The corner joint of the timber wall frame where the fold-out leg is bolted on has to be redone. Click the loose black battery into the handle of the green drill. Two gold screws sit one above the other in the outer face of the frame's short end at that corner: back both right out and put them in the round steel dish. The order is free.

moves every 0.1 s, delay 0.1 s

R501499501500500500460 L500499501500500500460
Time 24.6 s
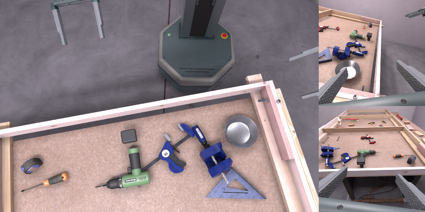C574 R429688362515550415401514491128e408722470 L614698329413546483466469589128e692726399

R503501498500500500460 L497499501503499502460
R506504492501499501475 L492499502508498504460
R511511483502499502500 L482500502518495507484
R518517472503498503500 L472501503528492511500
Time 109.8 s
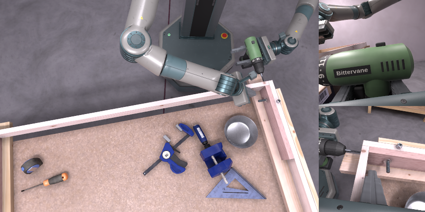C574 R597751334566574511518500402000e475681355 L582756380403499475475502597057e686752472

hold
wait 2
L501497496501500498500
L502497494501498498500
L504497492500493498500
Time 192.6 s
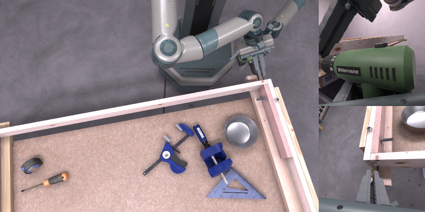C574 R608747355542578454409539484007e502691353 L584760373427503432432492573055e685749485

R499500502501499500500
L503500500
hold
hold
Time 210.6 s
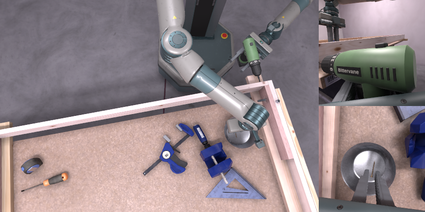C574 R577755295510599502402510482016e509678352 L584760371427504432432492573056e689747480

hold
R499490501
R499479501
R500463501499498499500
R502454504498496498484
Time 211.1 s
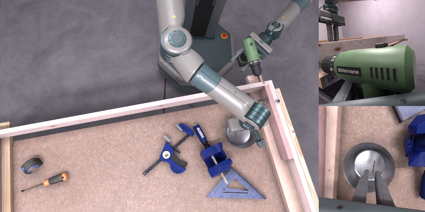C574 R577750295510599502402510482016e509677352 L584760371427504432432492573056e689747480

R505456509496489495500
R507466514494482493500
R511480519491475489500
R515490523489470487500
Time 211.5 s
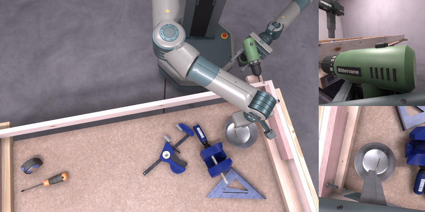C574 R580737298516599498407514467000e503669351 L584759371427504432432492573056e689747480

R516496527488466485500
R517497528487465485500
R517497528487465485500
R517497529487465485500
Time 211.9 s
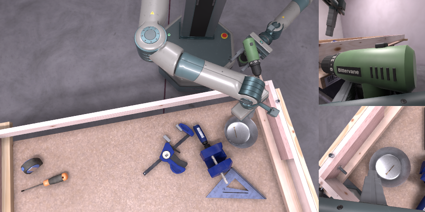C574 R585735307534594494431520431000e489673352 L584759371427504432432492573056e689747480

R517497529488465485500
R517496530488465485500
R517496530488466485500
R516496530487466485500
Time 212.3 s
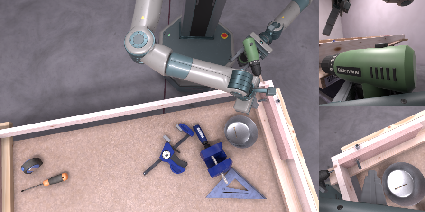C574 R592734317552586498469516406000e481681353 L584759371427504432432492573056e689747480

R514500530488468486500
R512505528489471487500
R508515524492478490500
R504524520495485494500
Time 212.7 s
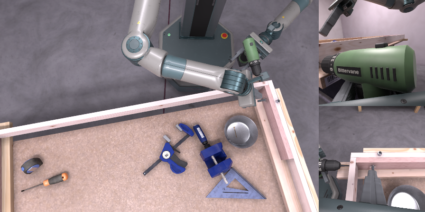C574 R597735326564576508508504400000e477690356 L584759371427504432432492573056e689747480

R501531515
R499533512499497499500
R498529509
R497523508
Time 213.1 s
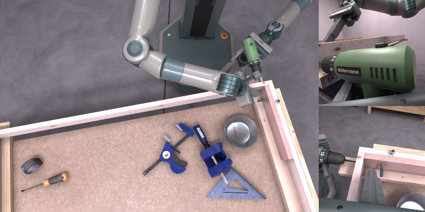C574 R598744331566574512518500402000e476699358 L584759371427504432432492573056e689747480

R498514506
R499507505
R499503504
hold
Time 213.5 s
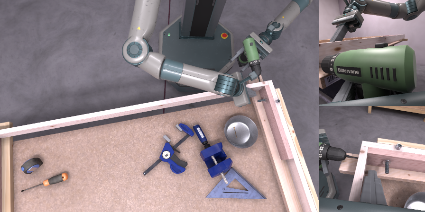C574 R598751333566574512518500402000e475703360 L584759371427504432432492573056e689747480

hold
hold
R499498502e499497499 L503500498500501498510
Re499497499 L504500498501500498500
R499499503 L506499498501499498500e531479468
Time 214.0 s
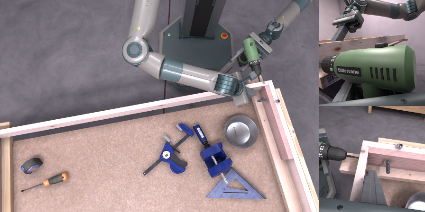C574 R597751334566574512518500402000e475703360 L584760371427504432432492573056e689747480

R499499504 L508500498502498498500e531477468
R499499505 L508500498502497498500
L508499498502497498460
R498499506 L506500499501498498460
